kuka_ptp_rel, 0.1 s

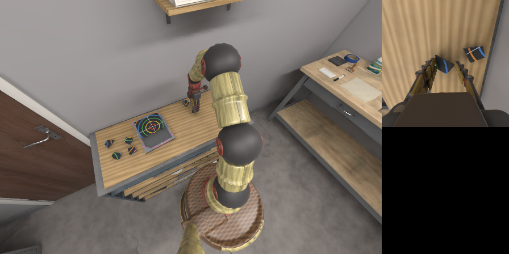R joints 15 23 34 82 0 41 -105, 620 -152 56, 0 0 -100, 100 1 0, 53. Torso joints 274. Base. Camera 41 159 870, 46 -23 -86, -44 -90 0

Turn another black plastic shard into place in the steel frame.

PTP_REL {A1 -1.15, A2 -1.65, A3 0.17, A4 1.39, A5 -0.04, A6 -0.03, A7 5.95}
GRIP(47.2)
